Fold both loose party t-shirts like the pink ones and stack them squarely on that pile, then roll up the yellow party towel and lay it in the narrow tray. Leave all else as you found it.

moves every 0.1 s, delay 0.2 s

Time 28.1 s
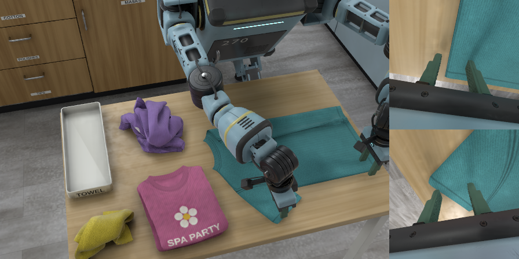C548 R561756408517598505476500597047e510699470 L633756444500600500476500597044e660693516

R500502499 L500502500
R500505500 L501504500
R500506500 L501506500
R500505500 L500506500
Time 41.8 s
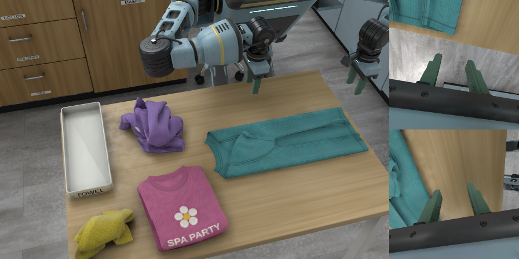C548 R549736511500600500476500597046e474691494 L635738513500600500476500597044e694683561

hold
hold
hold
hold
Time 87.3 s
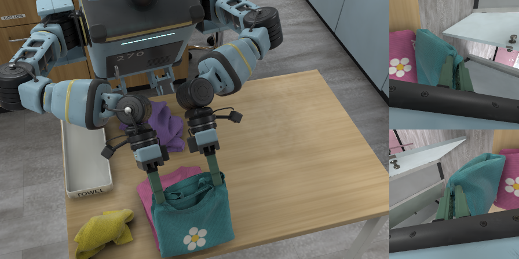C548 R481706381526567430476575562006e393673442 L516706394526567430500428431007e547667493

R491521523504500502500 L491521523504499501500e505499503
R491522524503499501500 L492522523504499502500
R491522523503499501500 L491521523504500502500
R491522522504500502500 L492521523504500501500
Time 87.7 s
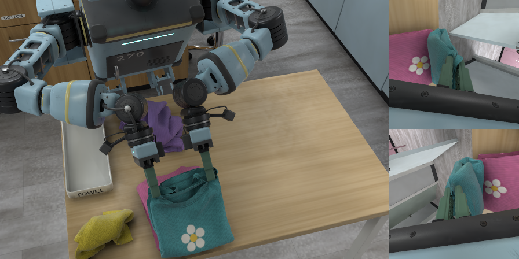C548 R477715390525571434475571566006e388675442 L512715404526570434502431428007e551667495

R492522522504500502500e495504500 L492522522504500501500
R492521521504500502500e493502501 L493521520504500502500
R492520520504500502500 L493520520504500502500
R492522519504500502500 L493522520504500501500
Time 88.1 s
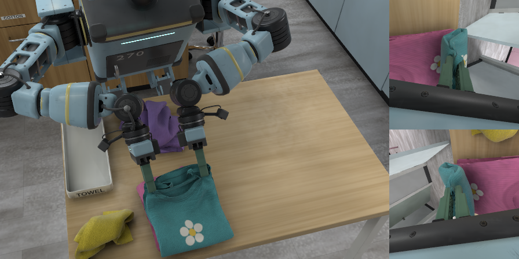C548 R473724400524574437473567569006e384678442 L508724413524574437503435424007e554669496

R493519519504500501500 L492519519503500501500e502503500
R493522520504500502500 L493522520504500502500
R493521519504500502500 L493521519504500502500
R493521517504500502500 L494521518504499501500e503515498
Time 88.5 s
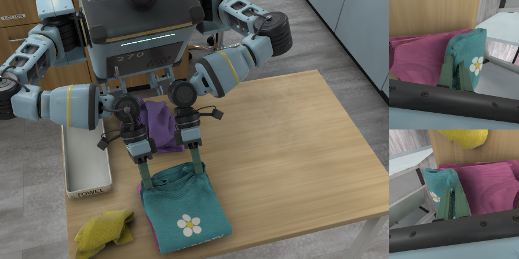C548 R470735410522579442472562573006e381682442 L505734423522578442504440420007e556673496

R494520516504500501500 L494519516504500501500e505522497
R494518515504500501500 L495517514504500502500e506524499
R495515513503500501500 L495515513503500502500e504523499
R496513511503500501500 L496513511503500501500e502519499
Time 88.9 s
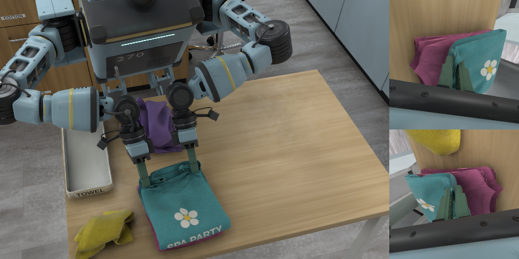C548 R467743417520582447471557577006e380685442 L502743430520582447506445417007e557681495

R497510509502500501500 L497511509e502514500
R498506505502500501500 L498507505e501508500
L499505503502500500500e501505500
hold
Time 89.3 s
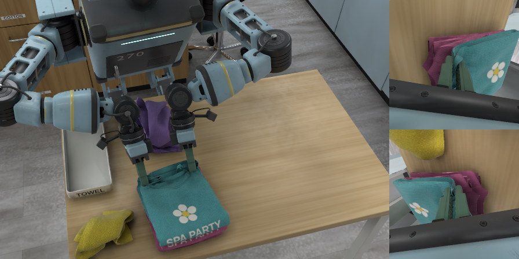C548 R466747420520584449470555578006e380687442 L501746433519583448507446416009e558686495

hold
hold
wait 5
R499501501505500502505 L499503503507501502500
R499500502510500504512 L499502504512503503509
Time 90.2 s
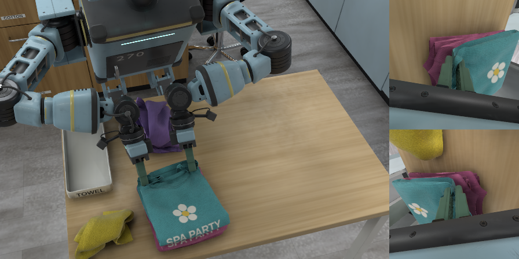C548 R466747420519584449470555578006e380687442 L501746433520583448507446416009e558687495

R499499503514500506500 L499503505516504504500
R499499504516500506508 L499502504518504504511
R498499505515500505500 L497499505516504504500
R498499507513500505500 L496499507514504504500
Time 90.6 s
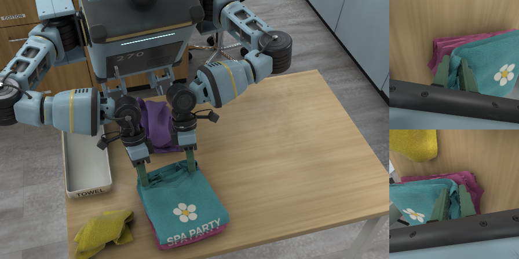C548 R465747422513593466467536587026e382685441 L500747435513593466505465407026e558688495

R497499509510500504500 L497499509511504503500
R496500510508500503504 L497500511509503502504
R494500513507500503500 L495500513507502502500
R493500515506500503500e498495501 L493500515506503502500
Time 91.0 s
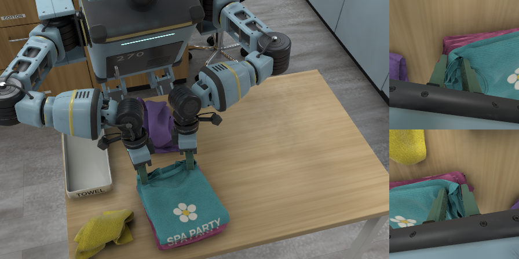C548 R464747426507598482465520592030e383685441 L499747439507598482501482402030e557688494

R493500516505500502500e497495501 L494500516506503502500
R494500516505500502500e498500500 L494500516505502502500
R495501514505500502500e498502500 L495501515505503501500e501500500
R496497511504500501506 L496497511504503501506
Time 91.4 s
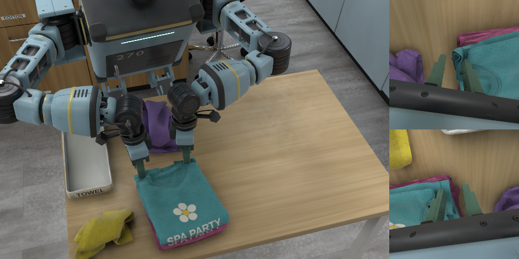C548 R461747432504599489465512593030e383684441 L496747445504599489498490401030e558688494

R496493508503500501500 L497493508503504501500
R496491507503500502509 L499491508503505501508
R497480504503500501500 L501480505503506501500
R496474503503500501504 L502474505503507501504
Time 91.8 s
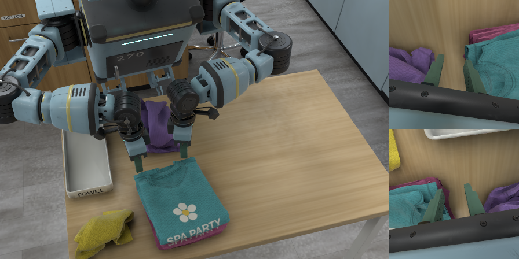C548 R459744436502600495464505593040e382683441 L495744450502600495491495400040e558687495

R495470502503500501500 L503470505502508500500
R495469502502500501504 L503469505502508500504
R496472501501500501500 L502472503502506501500
R497477500501500501500e498486503 L502477502501505500500
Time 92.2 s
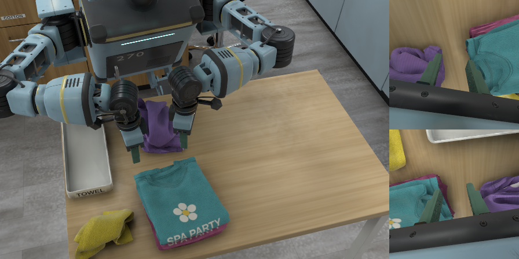C548 R457732438501600499464501593048e380678442 L496732452500600499480499402048e559681496

R499487500 L501487501501503500500
L500496501
L500500500
hold
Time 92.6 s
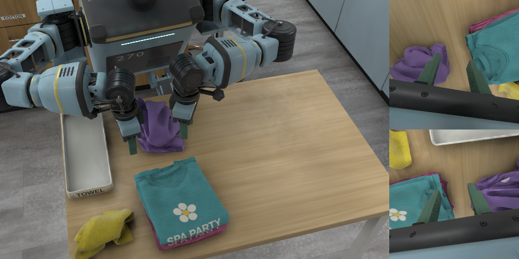C548 R457725438500600500464500593048e380675443 L496725453500600500476500403048e559679496

R500500500
hold
B497500499
B487501496
B474502492
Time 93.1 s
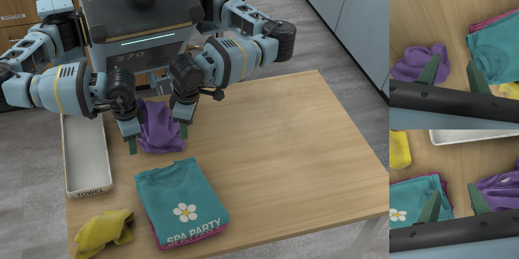C548 R456726438500600500464500593048e380675444 L496725453500600500476500403048e559679497

B460504489
B449506486
B442507483
B440507482
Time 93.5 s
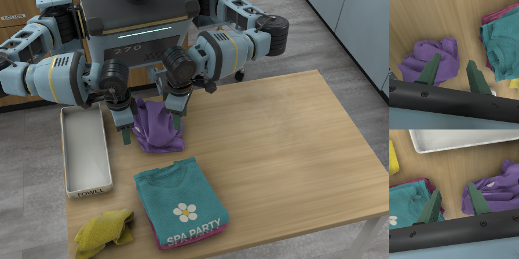C548 R450726450500600500467500594048e375675454 L490725464500600501473500404048e555679504

B441507482
B445506483
B452505486
B462504489
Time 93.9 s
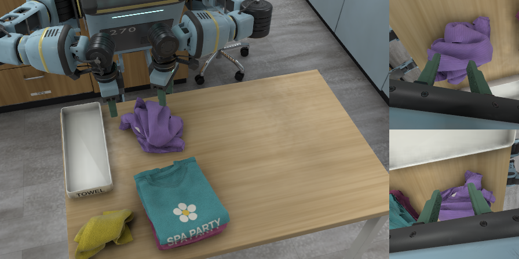C548 R438725476500600500472500596048e363675484 L479725488500600500468500405048e546679524

B474503492
B488502496
hold
hold
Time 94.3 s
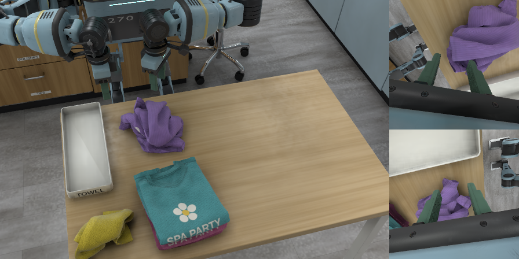C548 R432725492500600499475501597048e356675504 L473725502500600500465500406048e541679537

hold
hold
hold
hold
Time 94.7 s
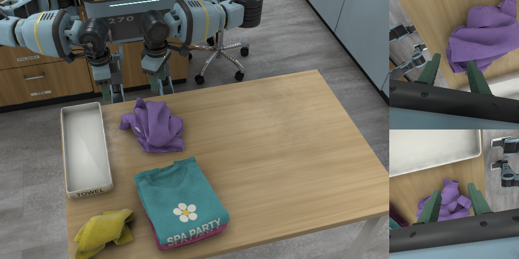C548 R432725491500600500475500597048e356675505 L473725501500600500465500406048e541679538

hold
R498500501499500500500 L499502501497506497500
R496500502498500499500 L498504502494512495500
R494500503497500499500 L497505503493514494500
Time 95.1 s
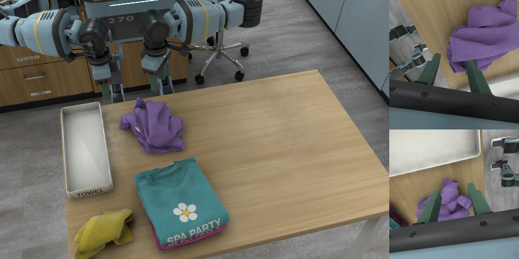C548 R432725491500600500475500597048e356675505 L473725501500600500464500407048e541679538

R494500503 L496505504493513494500
R494500503498501500500 L496505504493513494500
R493500503497501499500 L496506504493514494500
R493500503497500499500 L495507504493514494500
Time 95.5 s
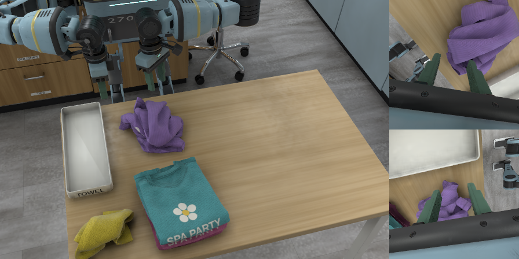C548 R429725492501600496475504597048e353675506 L471728503509599487444494418048e539677537

R493500504498500499500 L494507505493514494500
R493500504498500500500 L494507505493514494500
R492500504498500500500 L495507505493514494500
R492500504498500499500 L495506505493513494500
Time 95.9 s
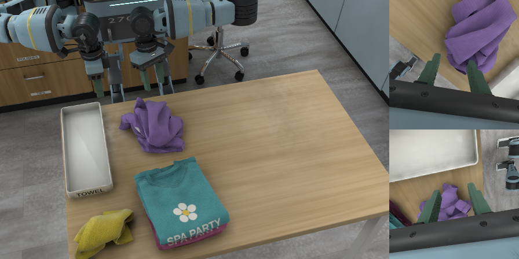C548 R426726494502600492476508597048e349675507 L469730505514596476429492430048e537676537

R493500504497500499500 L494506505493513494500
R493500504 L494506504493514494500
R493500504498500500500 L494506504493514494503
R493500503498500499500 L495506504493514494500
